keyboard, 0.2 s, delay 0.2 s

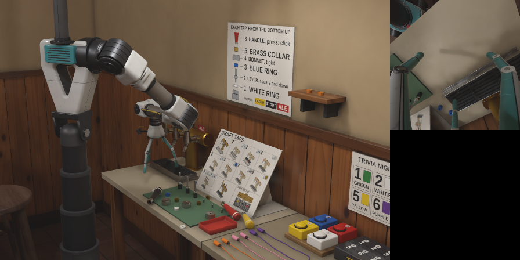R -189 808 2425, 0 100 0, 52 0 85, 175, tips 0 -96 199, 83 48 199, -84 48 199. Base. Camera 882, 0 25 97, 100 0 0

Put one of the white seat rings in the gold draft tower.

> f8 s43 x21 thumb 0 8 0 index -7 -4 0 middle 8 -4 0
